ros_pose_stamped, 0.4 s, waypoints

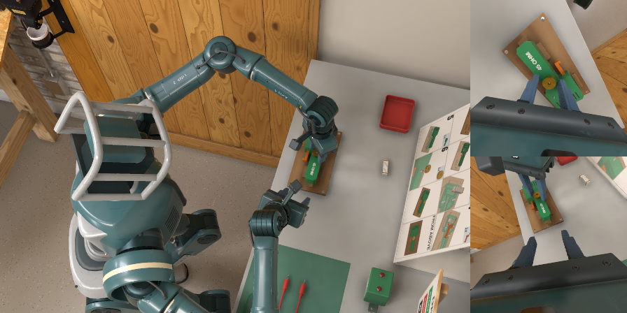R 450 -48 109, 44 56 -70, 79 -61 1, 50. L 542 98 57, -2 0 -100, -25 97 1, 38. Base. Camera 312 -677 1532, 0 48 -88, 98 -15 -8
right_pose: {position: {x: 0.4496, y: -0.0483, z: 0.1093}, orientation: {x: -0.828, y: -0.408, z: -0.348, w: 0.165}}
right_gripper: {position: 0.0503}
left_pose: {position: {x: 0.5415, y: 0.0983, z: 0.0574}, orientation: {x: 0.128, y: -0.992, z: -0.002, w: 0.010}}
left_gripper: {position: 0.0378}
base: {forward: 0.0000, left: 0.0000, turn_left: 0.000}

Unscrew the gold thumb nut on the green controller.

right_pose: {position: {x: 0.4499, y: -0.0484, z: 0.1093}, orientation: {x: -0.828, y: -0.408, z: -0.348, w: 0.165}}
left_pose: {position: {x: 0.5418, y: 0.0982, z: 0.0569}, orientation: {x: -0.297, y: -0.955, z: 0.003, w: 0.014}}
base: {forward: -0.0002, left: 0.0001, turn_left: 0.000}
